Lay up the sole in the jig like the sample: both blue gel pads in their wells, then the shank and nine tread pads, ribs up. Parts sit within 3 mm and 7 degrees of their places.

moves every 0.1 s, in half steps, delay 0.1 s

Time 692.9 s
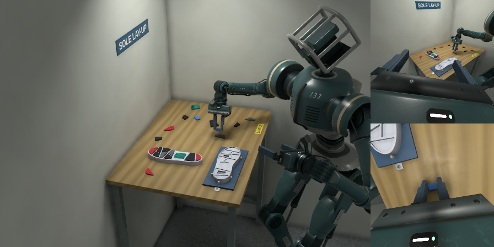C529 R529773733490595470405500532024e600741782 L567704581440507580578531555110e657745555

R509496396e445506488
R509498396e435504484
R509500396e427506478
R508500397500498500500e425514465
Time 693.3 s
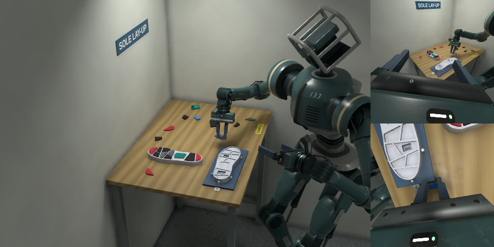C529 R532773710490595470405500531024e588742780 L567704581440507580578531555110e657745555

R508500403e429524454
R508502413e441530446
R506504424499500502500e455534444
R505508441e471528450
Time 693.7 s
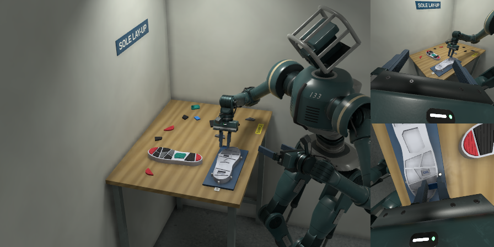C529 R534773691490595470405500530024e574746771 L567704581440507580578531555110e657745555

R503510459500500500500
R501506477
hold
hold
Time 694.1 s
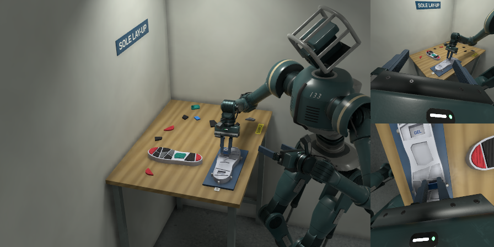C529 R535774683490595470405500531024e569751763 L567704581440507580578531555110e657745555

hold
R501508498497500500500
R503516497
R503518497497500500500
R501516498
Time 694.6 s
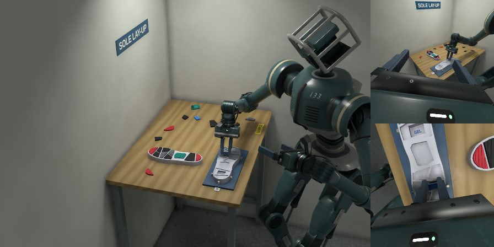C529 R535776683490594468405500531024e571751763 L567704581440507580578531555110e657745555

R500512500
R500508500
R500506500
hold
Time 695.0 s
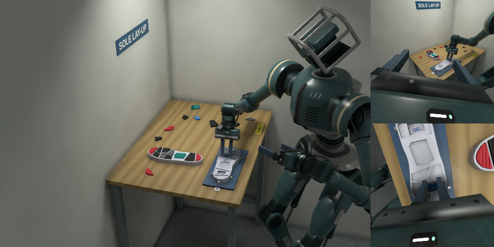C529 R535778683490594468405500530024e572751764 L567704581440507580578531555110e657745555

hold
R500500500500500500510
R500500500500500500504
R499498502
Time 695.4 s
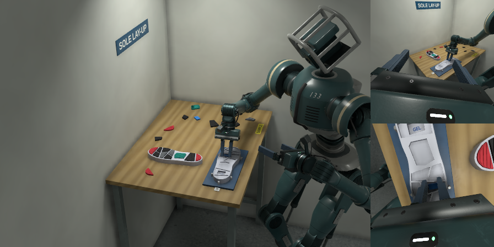C529 R535778683490594468405500530029e572751764 L567704581440507580578531555110e657745555

R499484507500502500500
R495468519500504500517
R486468548498510499500
R477478577497516500500e536466556
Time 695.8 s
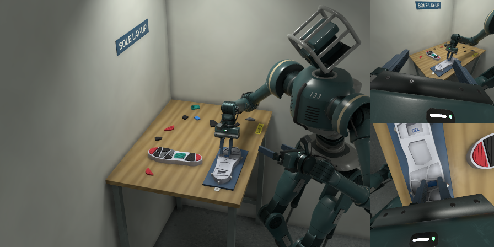C529 R534775684489594468405500532028e571750765 L567704581440507580578531555110e657745555

R472488596497518500500e556466560
R471492601499520502500e564472551
R468494604499520502500e567482538
R470498605499520502500e566494524
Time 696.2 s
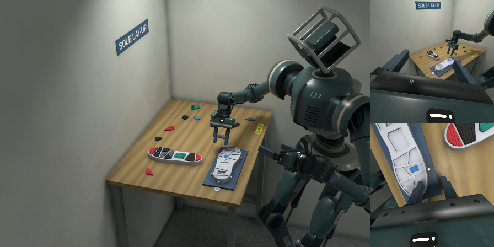C529 R529772703485593468410501543045e581743777 L567704581440507580578531555110e657745555

R470500605497522503500e562502513
R470502605497522503500e555506507
R468502604499522502500e543506502
R468504606499522502500
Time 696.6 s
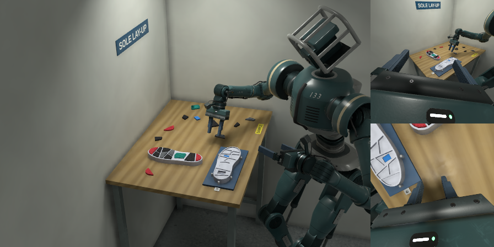C529 R522771725479592468418500557045e594743781 L567704581440507580578531555110e657745555

R468504606499520502500
R470506605499520502500
R469506602499522502500
R469508602500522503500
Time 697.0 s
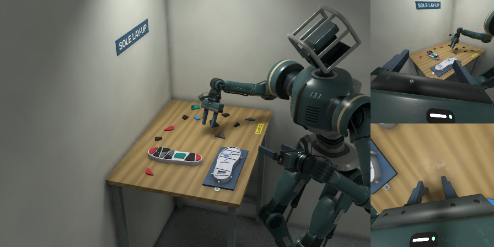C529 R515772747473592471427501568045e600743781 L567704581440507580578531555110e657745555

R468510604499522504500
R470510605499520504500
R469512602500520503500
R472514596500520503500
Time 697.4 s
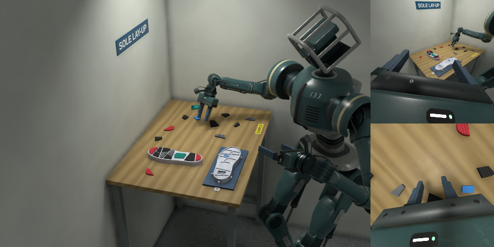C529 R508774769467591474438500579045e600742782 L567704581440507580578531555110e657745555

R475514586500518503500
R480516574499516502500
R483518554502512501500e481500497
R489520535502508501500
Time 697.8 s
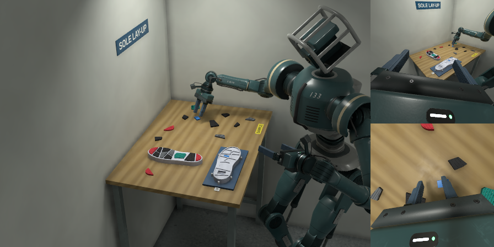C529 R503777788463590477449500586045e596740783 L567704581440507580578531555110e657745555

R493514518
hold
hold
hold
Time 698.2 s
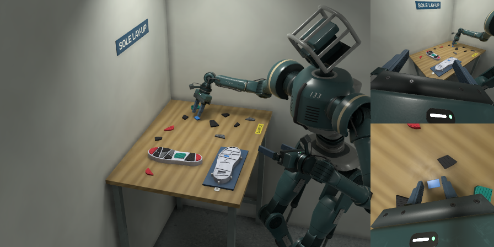C529 R501780793461590479452500588045e594740782 L567704581440507580578531555110e657745555

R502512501
R502522501499502502500
R500526500
R498522499
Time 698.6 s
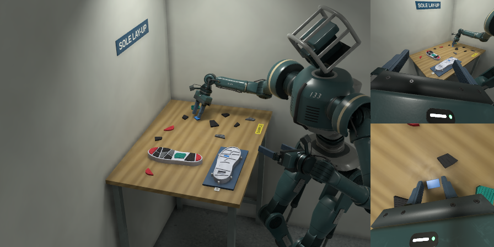C529 R501783793461590479453500588045e594741782 L567704581440507580578531555110e657745555

R500514500
hold
hold
R500500500500500500486
hold
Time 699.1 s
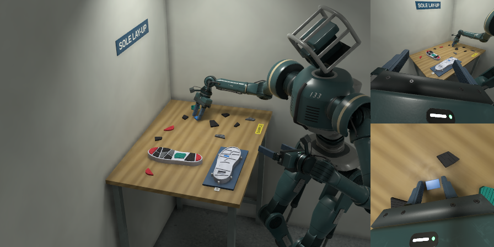C529 R501785793460589479453500588045e594742781 L567704581440507580578531555110e657745555

hold
hold
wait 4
R500498500
R500488500
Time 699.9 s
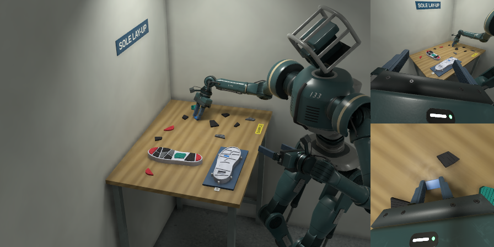C529 R501785793460589479453500588034e594742781 L567704581440507580578531555110e657745555

R500478500
R500472500
R500474500
R500486500
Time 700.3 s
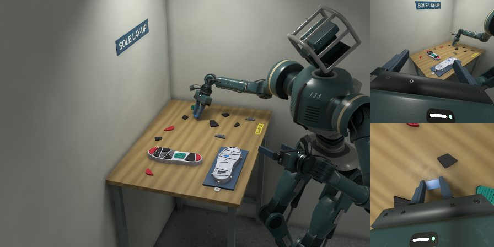C529 R501781793460589479453500588034e594741782 L567704581440507580578531555110e657745555

R500496500
hold
hold
R504492477500496500500
R507486454500492500500
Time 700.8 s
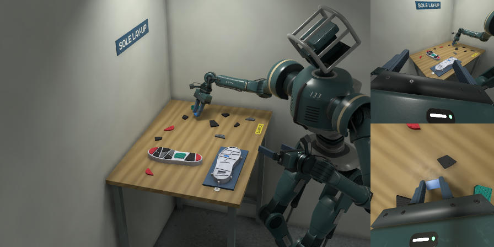C529 R501779793460589479453500588034e594740782 L567704581440507580578531555110e657745555

R512486429500490500500
R515488411500486500500
R517490399500484500500e515518489
R519490393498484499500
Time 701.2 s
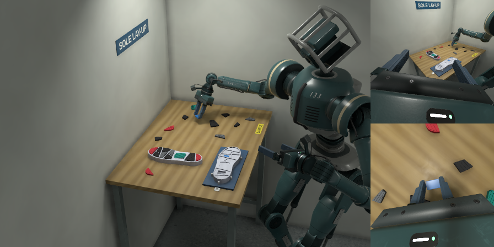C529 R504777779462589477446499584034e598742781 L567704581440507580578531555110e657745555

R517490392498484499500
R519492393500482500500
R519494393500482500500
R519494390498484499500
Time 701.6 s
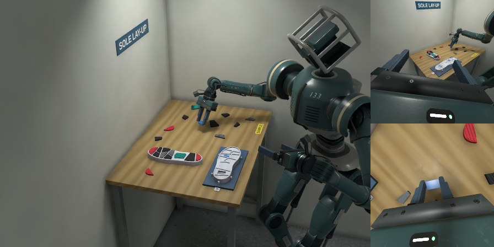C529 R508775756465590473437499577034e599744780 L567704581440507580578531555110e657745555

R517494392498484499500
R517494392500482500500e474508491
R518494395500482500500
R517494392500484500500
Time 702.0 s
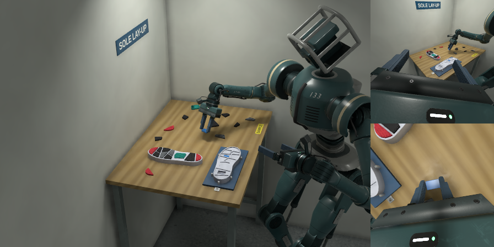C529 R512773733469590469428499569034e596745779 L567704581440507580578531555110e657745555

R517496392498484499500
R517496392498484499500
R519496393500482500500
R519496393499482502500e440516463
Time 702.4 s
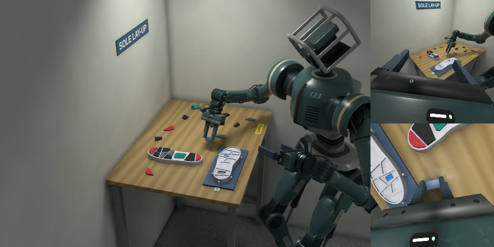C529 R516772710474590465420500560034e585746776 L567704581440507580578531555110e657745555

R517496392497482500500e440526450
R517498389498484499500e440530437
R517498392500484500500e444530427
R519500390500482500500e450532419
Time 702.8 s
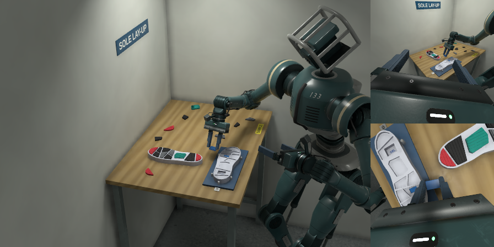C529 R520772688478590462413500550034e573750766 L567704582440507580578531555110e657745555

R519502393500482500500e456530416
R518502398500484500500e461526415
R516502409498486499500
R513504422498488499500
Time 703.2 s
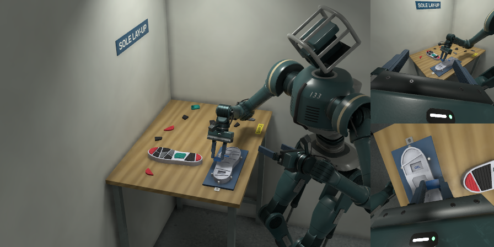C529 R524772665483590460408500539034e563756748 L567704581440507580578531555110e657745555

R510506441499490502500
R509508458
R504506477500496500500
R502502491
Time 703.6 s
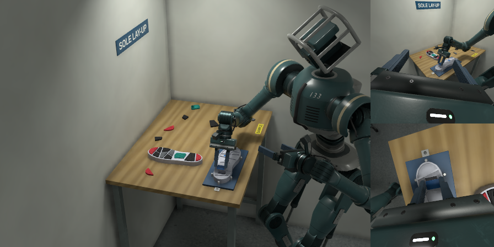C529 R527773652485590459405499532034e559758737 L567704581440507580578531555110e657745555

hold
hold
R500510500497502500500
R501518498494504500500
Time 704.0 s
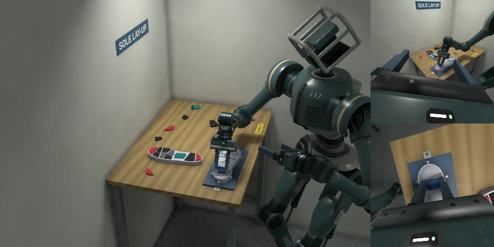C529 R527773651486590459405500531034e559758736 L567704581440507580578531555110e657745555

R503520500
R500516500
R500514500
R500510500
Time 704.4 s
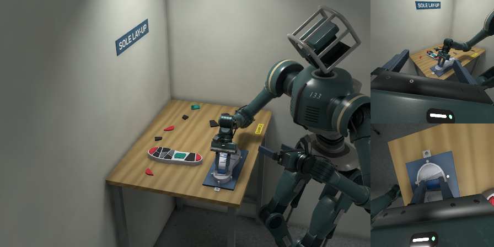C529 R528777651485589457406500533034e562759738 L567704581440507580578531555110e657745555

R500506500
hold
hold
R500500500500500500503
hold
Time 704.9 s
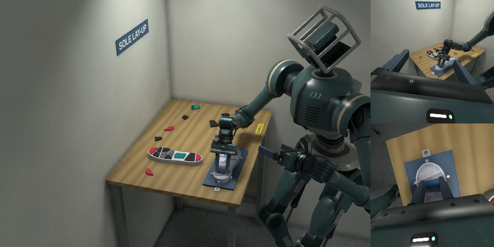C529 R528778651485589457406500533034e562760739 L567704581440507580578531555110e657745555

R499492504500502500500
R498476514500506500500
R495468535500514500525e504496517
R488474561500526500500e516496537
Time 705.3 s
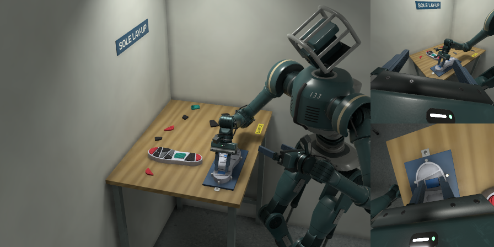C529 R527776652484589457406500535037e562759739 L567704581440507580578531555110e657745555

R486486582500534500500e526494556
R485490589500536500500e533490564
R485494592500538500500e537488562
R484496594502540501500e540486562
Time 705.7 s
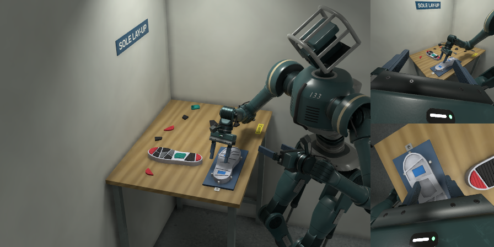C529 R525772667476589461416501554062e567758750 L567704581440507580578531555110e657745555

R484498594502540501500e542486556
R484496591502538501500e543484552
R485498592500538500500e547484547
R484498594500538500500e548486543
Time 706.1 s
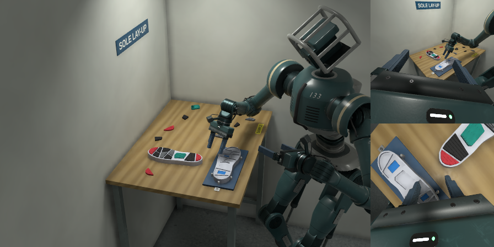C529 R521771687465589470435500576062e575755762 L567704581440507580578531555110e657745555

R486500595501538498500e547488534
R486500595503540500500
R486500595502540501500
R485500592502538501500
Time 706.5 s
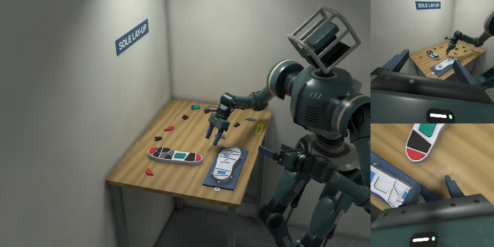C529 R518771707459589480459501591062e586752770 L567704581440507580578531555110e657745555

R485502592503538500500
R487502593501540498500
R487502593500540500500
R487502593502538501500
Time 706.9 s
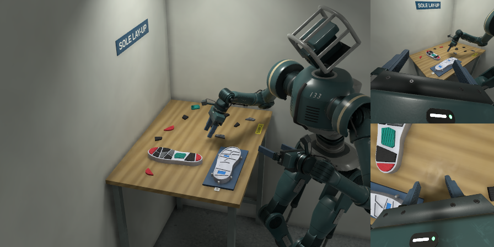C529 R514771727455589493486500599062e594751773 L567704581440507580578531555110e657745555

R487502593502538501500e522506495
R488502595503540500500e515508494
R488502595501540498500
R487502593500538500500
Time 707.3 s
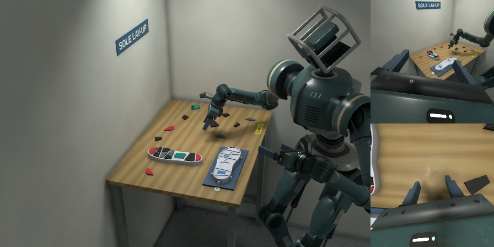C529 R512772747455589506514500599062e599753773 L567704581440507580578531555110e657745555

R487502593502538501500
R490504593502538501500e499480520
R490504593503540500500e494474523
R488504595503540500500
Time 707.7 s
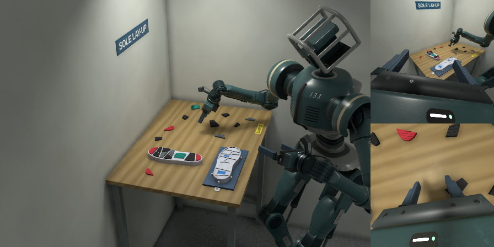C529 R509772767458589518541501591062e600751774 L567704581440507580578531555110e657745555

R487504593502538501500e484480516
R488504592500538500500e485472524
R490504593500540500500e479472522
R491504594502540501500e478466523
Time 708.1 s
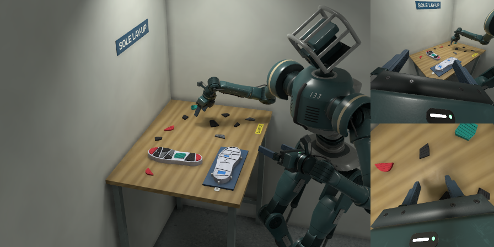C529 R506773787465589530565500576062e597746778 L567704581440507580578531555110e657745555

R490506593503538500500e475468521
R491506594503538500500e471462520
R491508592502538501500e466460519
R491508589502538501500e463462516
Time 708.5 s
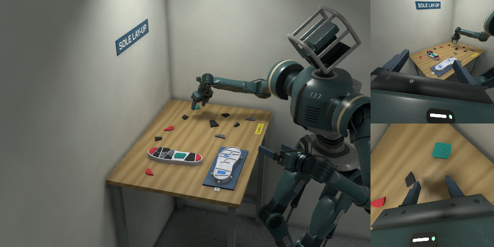C529 R504775807475589538584500554062e591739782 L567704581440507580578531555110e657745555

R490510583500536500500e462458515
R492510574500532500500e460460511
R495510561503524500500
R497514544503518500500
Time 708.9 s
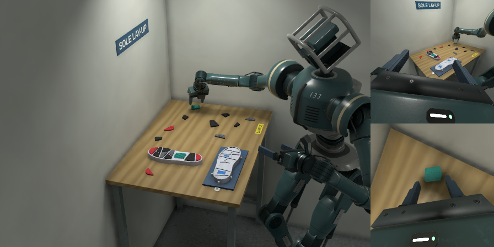C529 R502777824486589543595500531062e583731785 L567704581440507580578531555110e657745555

R497512529502512501500
hold
R500502503
hold
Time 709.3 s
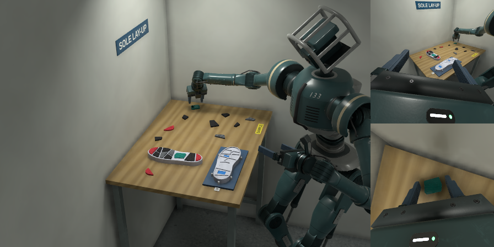C529 R501779831490589545598500522062e579729785 L567704581440507580578531555110e657745555

hold
R497514497
R495526493499500502500
R497530495
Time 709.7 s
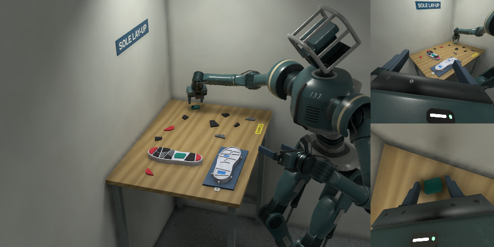C529 R501781830490589545598500522062e579729785 L567704581440507580578531555110e657745555

R498524499
R498514499
R498504499
hold
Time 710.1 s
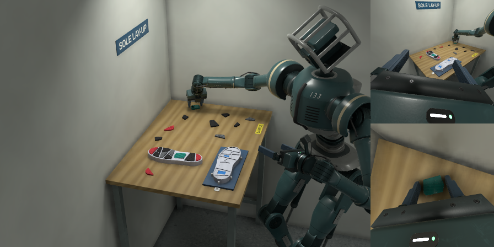C529 R500785830489589544598501522062e578731784 L567704581440507580578531555110e657745555

R500500500500500500485
R500500500
hold
hold
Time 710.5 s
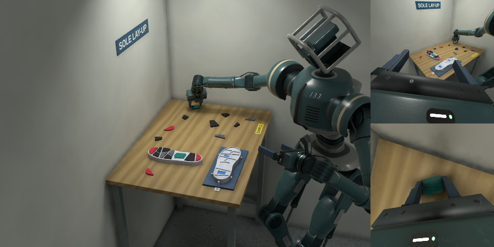C529 R500785830489589544598501522052e578731784 L567704581440507580578531555110e657745555

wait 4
R500498500
R500488500
R500478500
R500472500
R500476500
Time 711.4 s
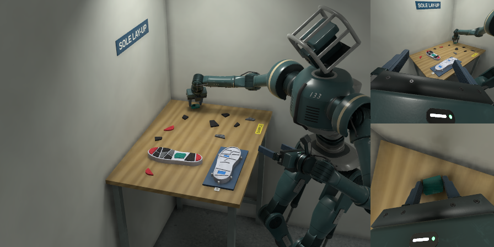C529 R500783830489589544598501522052e578730784 L567704581440507580578531555110e657745555

R500486500
hold
R500498500
hold
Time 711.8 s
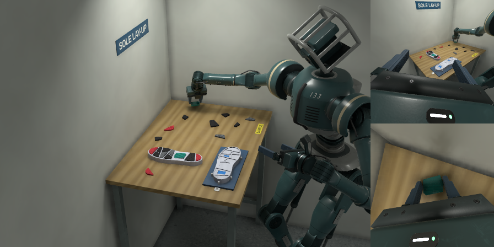C529 R500780830489589544598501522052e579729785 L567704581440507580578531555110e657745555

hold
hold
R495494478500498500500
R492488454
R489486429500496500500
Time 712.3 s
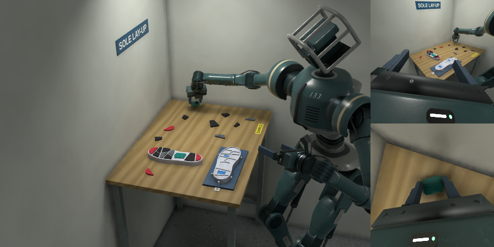C529 R500779828489589544597501522052e579729785 L567704582440507580578531555110e657745555

R489488410498494499500
R490490397498490499500
R489490392500490500500
R492490389500488500500e497502497
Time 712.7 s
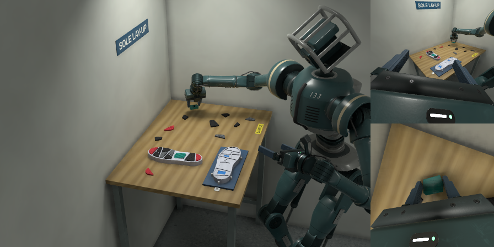C529 R498776811487589544596501527052e580731784 L567704581440507580578531555110e657745555

R496492390498486499500e492488504
R500494391498486499500e490488502
R503494388500484500500e486492498
R504492389500482500500e479476503
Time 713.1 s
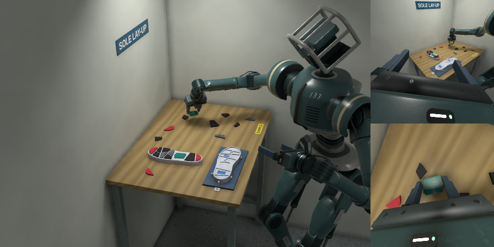C529 R497774788483589543593501536052e579730784 L567704581440507580578531555110e657745555

R507494389498482499500e473470504
R510496391498482499500e470476498
R513496391497480500500e465474495
R516494391498478499500e462482489
